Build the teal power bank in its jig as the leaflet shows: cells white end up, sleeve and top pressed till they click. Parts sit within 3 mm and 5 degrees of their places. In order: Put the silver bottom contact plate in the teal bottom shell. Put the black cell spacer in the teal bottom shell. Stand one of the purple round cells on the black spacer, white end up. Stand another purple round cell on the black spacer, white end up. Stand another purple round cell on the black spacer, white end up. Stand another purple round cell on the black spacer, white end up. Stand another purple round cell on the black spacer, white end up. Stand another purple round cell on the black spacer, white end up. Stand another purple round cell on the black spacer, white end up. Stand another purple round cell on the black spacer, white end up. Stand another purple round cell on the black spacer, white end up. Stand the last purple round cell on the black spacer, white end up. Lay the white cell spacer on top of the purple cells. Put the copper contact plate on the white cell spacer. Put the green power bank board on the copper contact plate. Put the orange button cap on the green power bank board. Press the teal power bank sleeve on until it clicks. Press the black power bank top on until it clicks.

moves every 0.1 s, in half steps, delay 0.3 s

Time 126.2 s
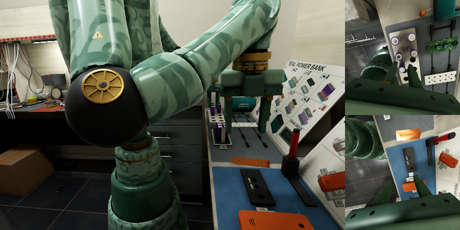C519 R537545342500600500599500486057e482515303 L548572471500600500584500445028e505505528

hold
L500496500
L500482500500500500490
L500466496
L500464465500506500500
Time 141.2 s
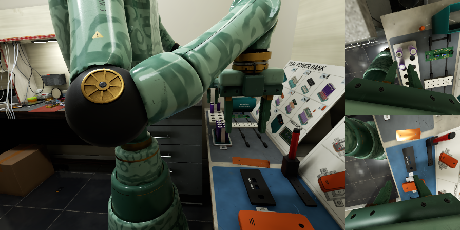C519 R537545342500600500599500486057e482515303 L550569479500600500584500445028e502501533

L500500500
L500498500500500500483
hold
hold
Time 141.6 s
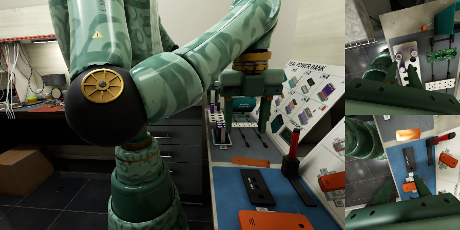C519 R537545342500600500599500486057e482515303 L550572480500600500584500445028e502502532

hold
L500496500
L500482500
L499468497500500500490
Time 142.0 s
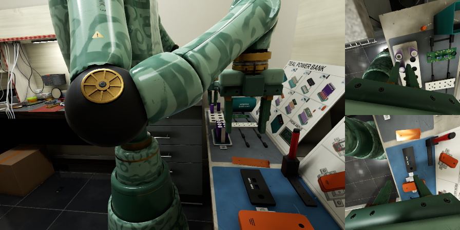C519 R537545342500600500599500486057e482515303 L550572480500600500584500445017e502502532

L500464480500504500500
L499470456500508500500
L499484430500512500500
L501494409500514500500
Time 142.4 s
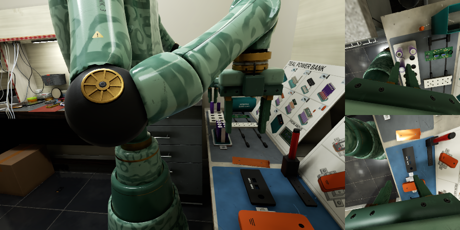C519 R537545342500600500599500486057e482515303 L550567479500600500584500445017e502501533

L501498400500516500500
L500498398500518500500
L498500397498518499500
L500498398498518499500
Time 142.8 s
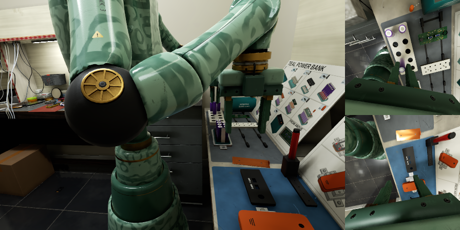C519 R537545342500600500599500486057e482515303 L550564463500600500578500437017e509504525

L500498398500518500500e536522415
L499498400500516500500
L501500416498514499500
L500500433498512499500
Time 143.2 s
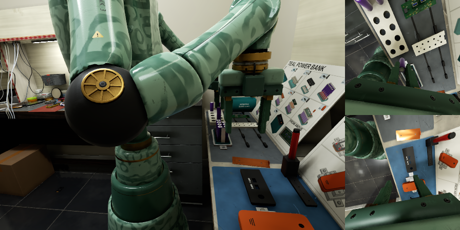C519 R537545342500600500599500486057e482515303 L550564440500600500568500427017e519510509

L498502458
L499504478498504499500
L499506491
L501506498
